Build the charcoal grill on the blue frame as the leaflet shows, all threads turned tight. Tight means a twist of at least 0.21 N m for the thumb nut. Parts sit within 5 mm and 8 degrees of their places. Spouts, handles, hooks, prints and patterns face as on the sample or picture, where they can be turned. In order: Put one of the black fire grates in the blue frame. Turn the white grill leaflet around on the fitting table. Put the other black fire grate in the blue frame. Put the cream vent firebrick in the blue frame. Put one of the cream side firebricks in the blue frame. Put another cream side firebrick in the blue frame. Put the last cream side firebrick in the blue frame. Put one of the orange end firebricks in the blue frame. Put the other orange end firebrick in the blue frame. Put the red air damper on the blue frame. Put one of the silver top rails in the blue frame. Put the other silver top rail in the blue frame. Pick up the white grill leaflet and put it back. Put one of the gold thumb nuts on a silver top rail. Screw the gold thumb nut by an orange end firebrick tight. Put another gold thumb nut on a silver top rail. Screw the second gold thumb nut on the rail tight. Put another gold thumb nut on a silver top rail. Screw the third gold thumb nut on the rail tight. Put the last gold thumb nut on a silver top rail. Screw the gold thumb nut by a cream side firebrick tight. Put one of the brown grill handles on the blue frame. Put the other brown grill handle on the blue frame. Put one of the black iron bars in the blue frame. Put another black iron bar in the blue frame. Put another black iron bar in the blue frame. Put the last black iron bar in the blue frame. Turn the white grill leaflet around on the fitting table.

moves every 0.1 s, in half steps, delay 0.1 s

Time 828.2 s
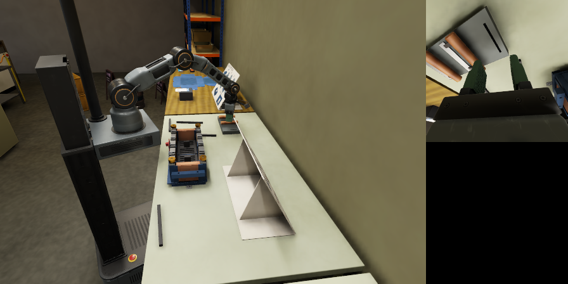C530 R534650564500600502485502401044e469555528

R508518560502468499500
R506516548501476498500
R503514537501482498500
R501514525500488500500
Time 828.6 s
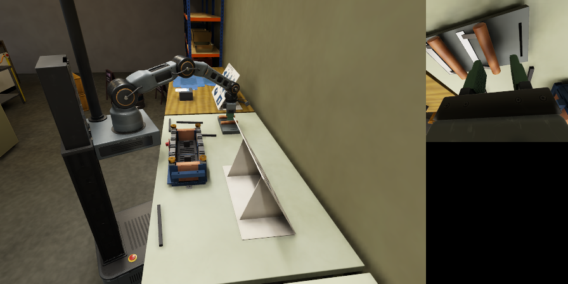C530 R535654576500600502506502400044e470565534

R503514516500492500500
hold
R501502502502498499500
hold
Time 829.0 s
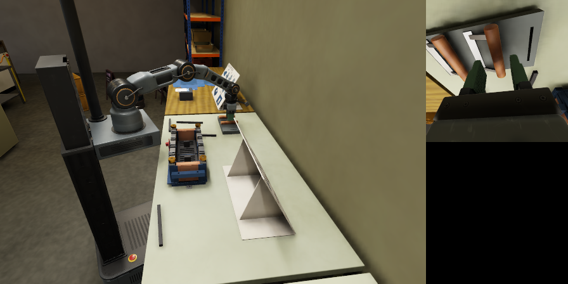C530 R535656579500600502511502401044e470570536

R500500500500500500500
hold
R500502500
R500512500
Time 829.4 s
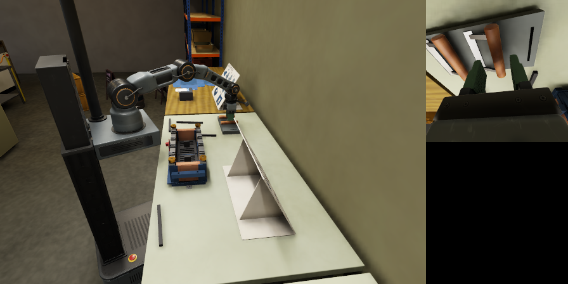C530 R535656579500600503512503401044e470570536

R500524500
R498534501
R500536500
R500530500
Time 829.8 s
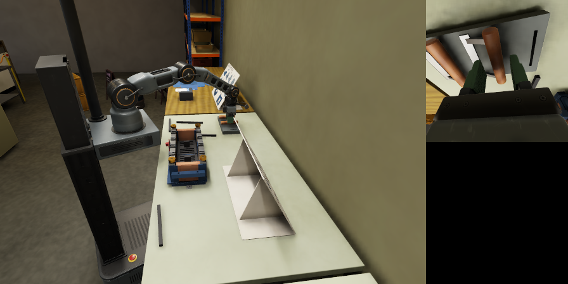C530 R535662579500600502512502401044e471573536

R500520500
R500510500
hold
hold
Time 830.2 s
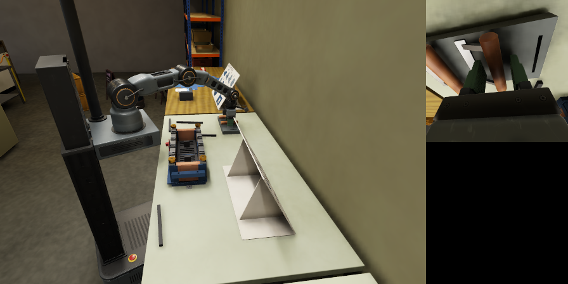C530 R535666579500600503512503401044e471577537

R500500500500500500460
R500500500500500500460
R500500500500500500460
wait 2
R500500500500500500462
hold
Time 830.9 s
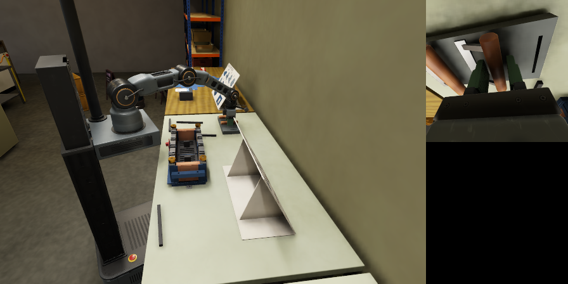C530 R535666579500600503512503401029e471577537

hold
hold
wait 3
R500484500
R500468500
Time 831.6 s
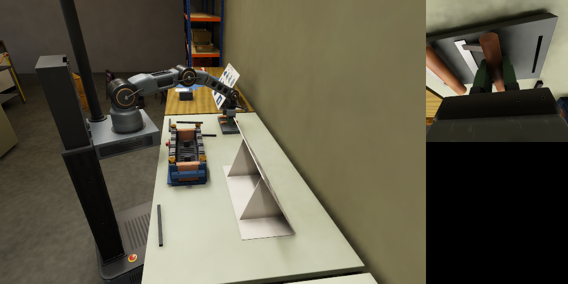C530 R535666579500600502512503401021e471577537

R499450498
R499440496
R497430490
R494430479
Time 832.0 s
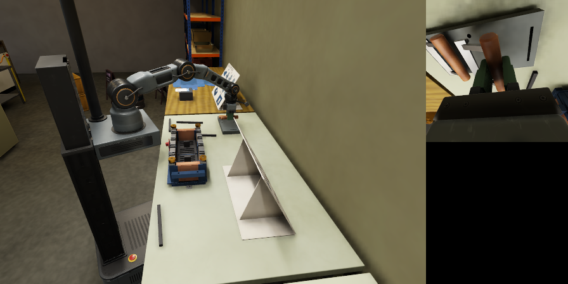C530 R535655578500600503512503401021e470570536

R484436455
R477444432498500501500
R470452413
R466462402
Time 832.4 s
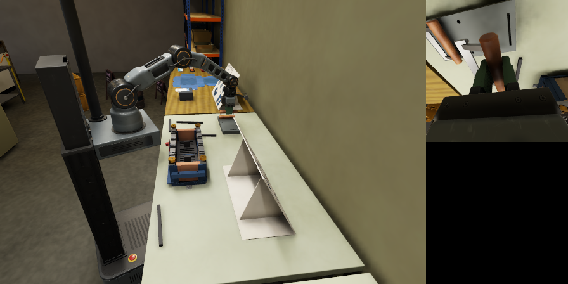C530 R532642568500600502512502401021e467553531

R464470396
R464476394
R463478392498500501500
R463480392
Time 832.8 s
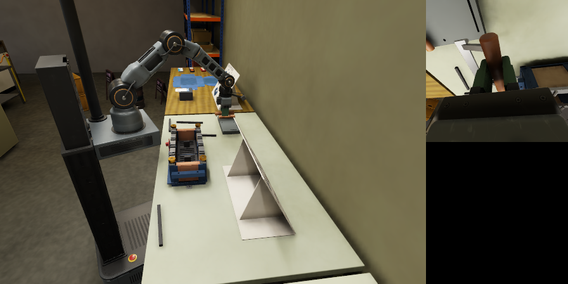C530 R524635546500600502512502401021e461537519

R465482391
R465484391
R463482392498500501500
R463482392
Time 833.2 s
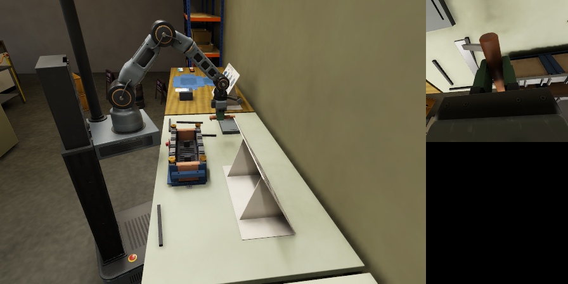C530 R516631523500600502512502401021e454527508

R463482392
R466482393498500501500
R465482391
R465482391
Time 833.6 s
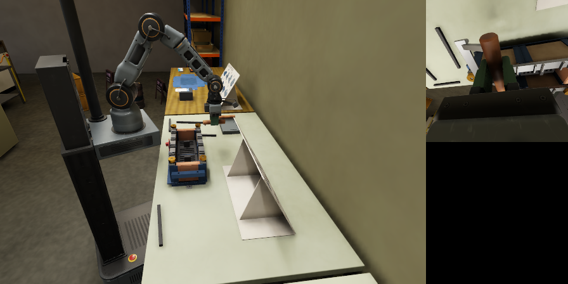C530 R508627500500600501512501401021e446520498

R465482391
R463482392
R463482392498500501500
R465482391
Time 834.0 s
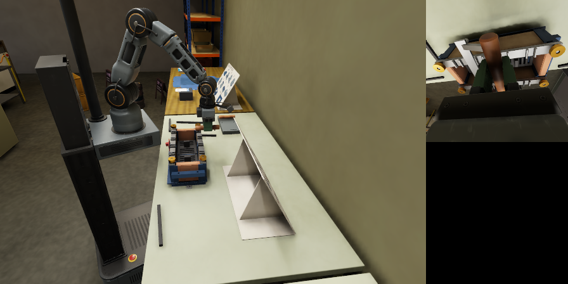C530 R500624477500600501512501401021e439516489

R467482391
R465484391498500501500
R465488390
R465492390
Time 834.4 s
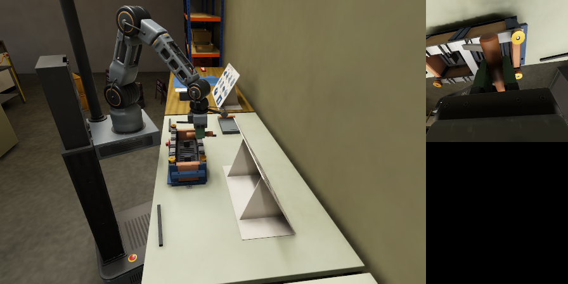C530 R492620454500600501512501401021e434515483

R466504393496500501500
R467516399
R475532416
R480548435
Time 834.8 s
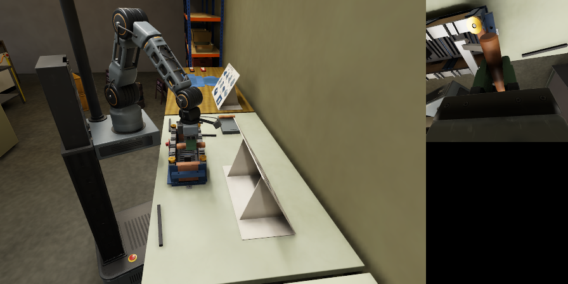C530 R485622433499600500512500401021e433516474

R489560457
R494566475
R498560488
R499548496
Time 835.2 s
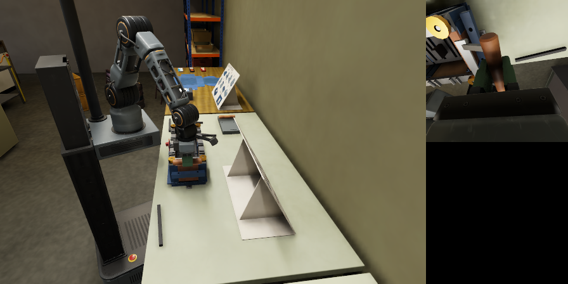C530 R482635425499600500512500401021e438522465

R500532500
R500522500
R500512500
hold
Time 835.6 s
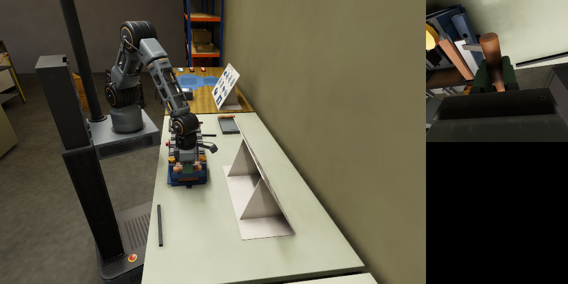C530 R482642425499600499512500401021e442525462

hold
hold
R501500502
R502504506
R502506508
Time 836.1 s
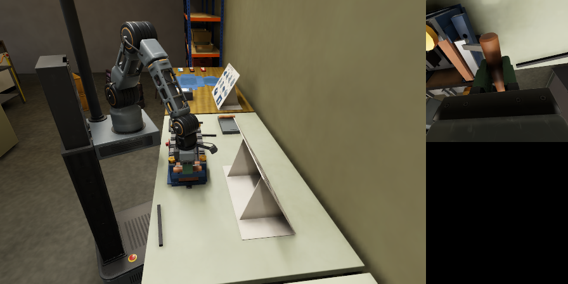C530 R482642425499600499512500401021e442526462

R502508508
R502510506501500498500
R499510504
R499510502
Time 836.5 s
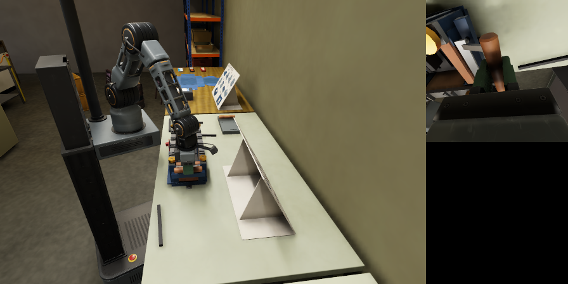C530 R483644426500600500512500401021e443526462

R501510502
R500512500
R500512500
R500510500
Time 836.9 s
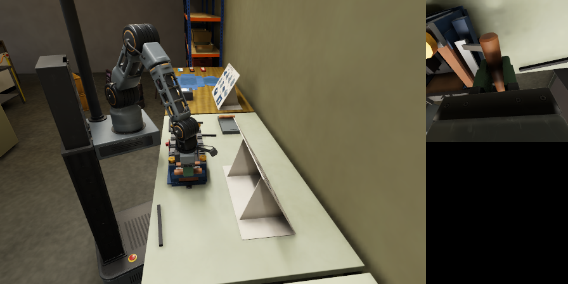C530 R483647427500600500512500401021e444527461

R500510500
R500510500
R500510500
R500510500
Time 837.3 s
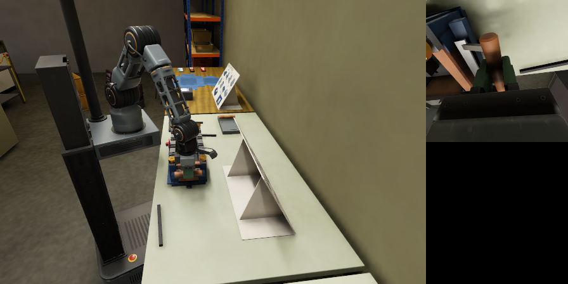C530 R483649427500600500512500401021e445529460

R500510500
R500508500
hold
hold
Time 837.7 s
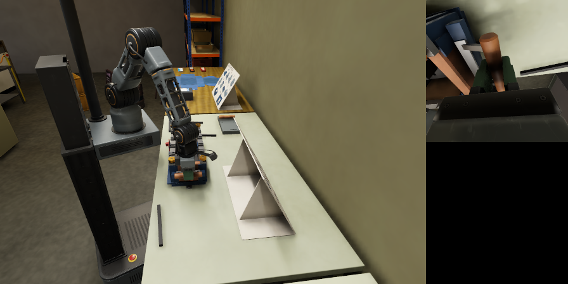C530 R483651427500600500512500401021e446530459

R500500500500500500513
hold
hold
hold
hold
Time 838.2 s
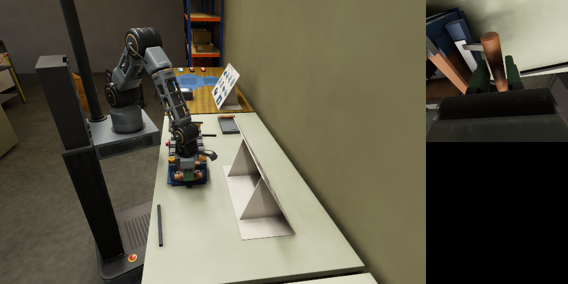C530 R483651427500600500512500401034e446530459

hold
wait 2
R500486500
R501470502498500501510
R502454506
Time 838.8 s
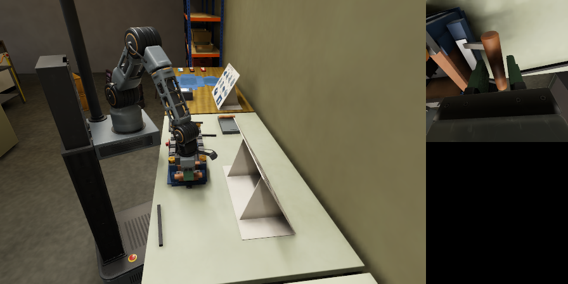C530 R483649427500600500512500401034e446530459

R504448513500500500500
R509450529
R513456544502500499500
R519464563501500498500
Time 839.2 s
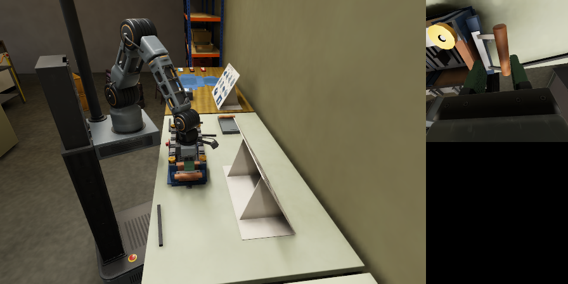C530 R484639431500600499512499401044e442524465

R521474577
R527484590501500498500
R531492601501500496500
R530498606
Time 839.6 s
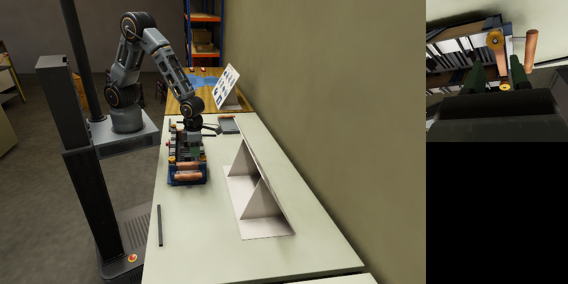C530 R489634448502600500512500401044e439519475

R530502606503500497500
R532506605503500497500
R532508605503500495500
R532510605
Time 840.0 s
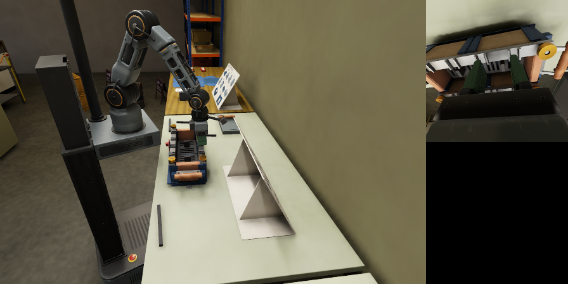C530 R496634471504600500512500401044e441518484

R532512605501500498500
R532514605503500495500
R532514605
R532514605
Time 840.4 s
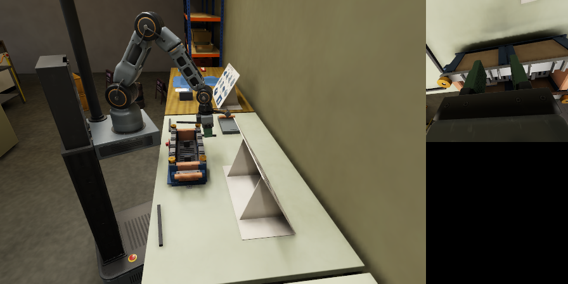C530 R502637493507600501512500401044e445519493

R534516607501500498500
R532516607503500495500
R532514605503500495500
R532514605503500495500
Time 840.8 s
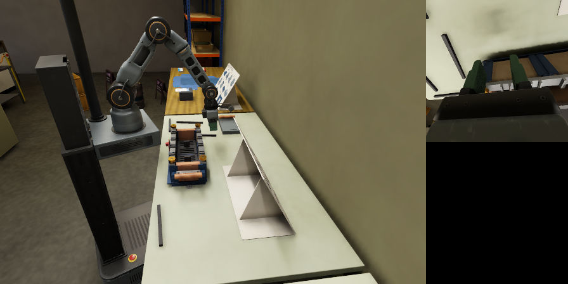C530 R509640516509600502512501401044e450523503

R532516605
R532514605501500498500
R532514605501500496500
R532516605503500495500
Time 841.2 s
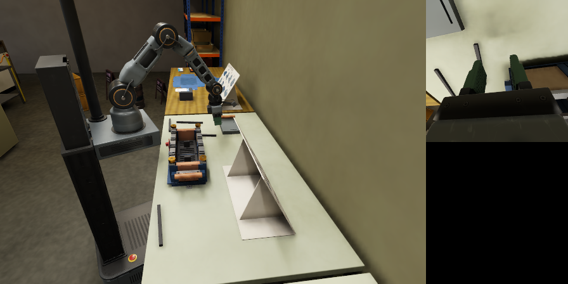C530 R515642535511599502512501401044e455529514

R532516605
R532516605503500497500
R531516603503500495500
R531516603
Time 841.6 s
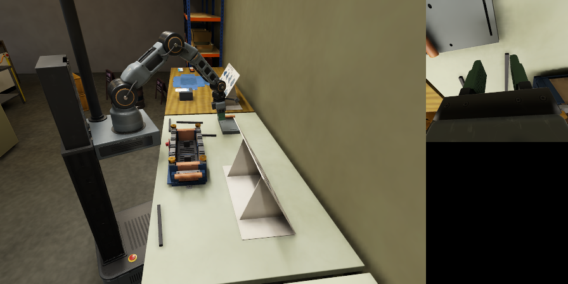C530 R522646561514599503511502401044e459538525

R531516603501500496500
R531520603501500496500
R531522601
R528522594503500497500
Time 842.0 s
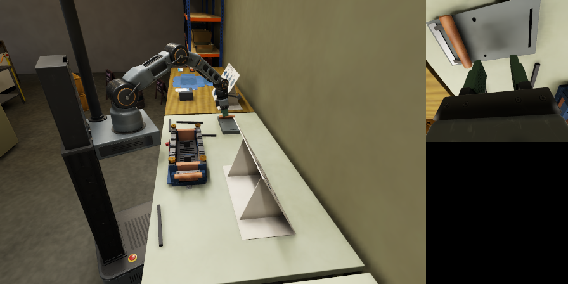C530 R528650583517599503511501401044e462552536

R526522580
R520520559501500498500
R512518540
R508514525501498498500
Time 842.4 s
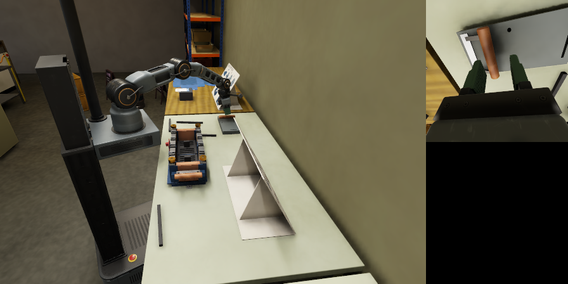C530 R533654598518598504511502401044e464570545

R507514515
R504510507
hold
hold
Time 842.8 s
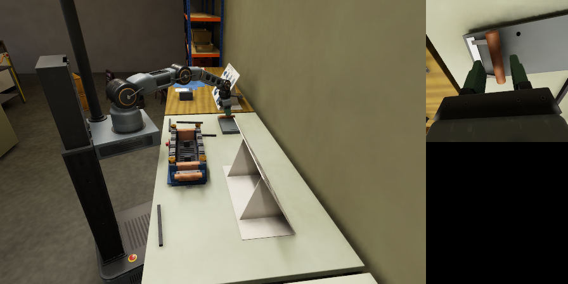C530 R534657601519598505512502401044e464578546

R500498500
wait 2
R498510501
R499522502499502498500
R499532502
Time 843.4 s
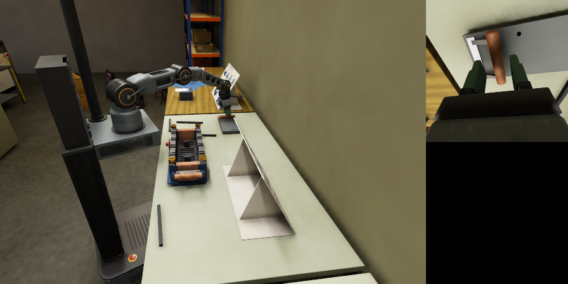C530 R534658601519598505512502401044e464578546

R499532502
R498530501
R500520500
hold
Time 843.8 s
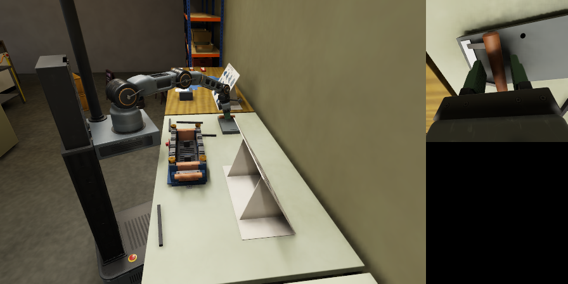C530 R533665601520598504511502401044e464583547

R502502499
R500500500500500500460
R500500500500500500460
R500500500500500500460
hold
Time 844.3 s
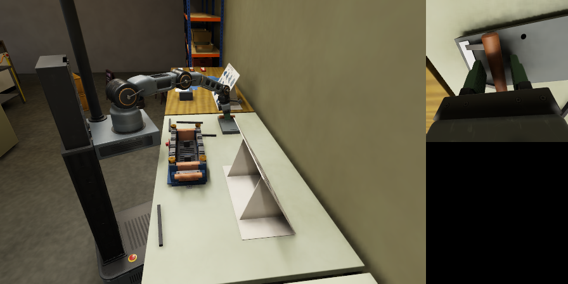C530 R533665601520598504511502401044e464584547

hold
R500500500500500500466
hold
hold
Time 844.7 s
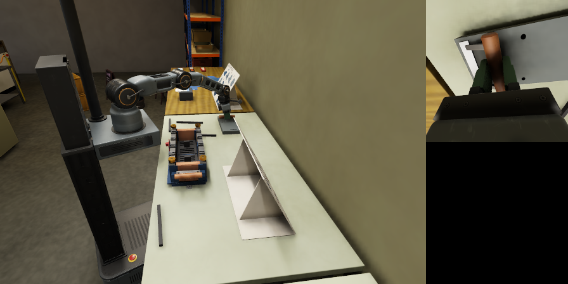C530 R533665601520598504511502401022e464585547

hold
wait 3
R500484500
R499468498
R499456496500496500500
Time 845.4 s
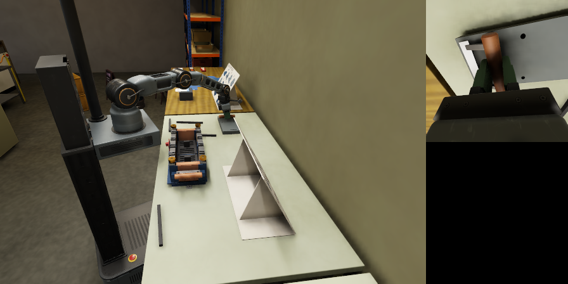C530 R533663601520598504511502401021e464584547

R494454493500492500500
R488460487497482503500
R482470480495474504500
R476480476492468502500
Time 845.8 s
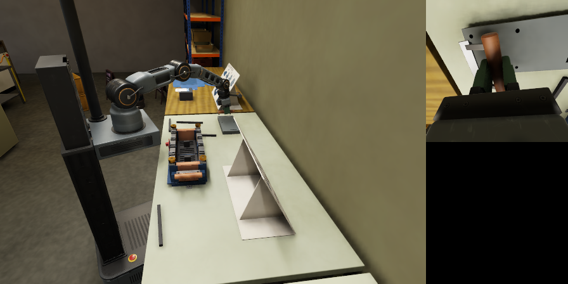C530 R532655599518598505521501402021e464573546

R474482476492466502500
R472482475493464504500
R473486473493462504500
R473488473493462504500
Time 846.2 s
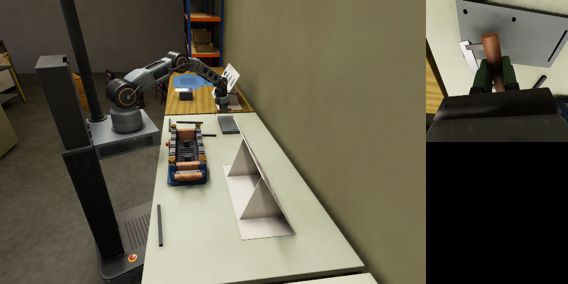C530 R526651594515599504545497411021e462562544

R474488475495462504500
R474488475495462504500
R473490473495462504500
R473490473495462504500
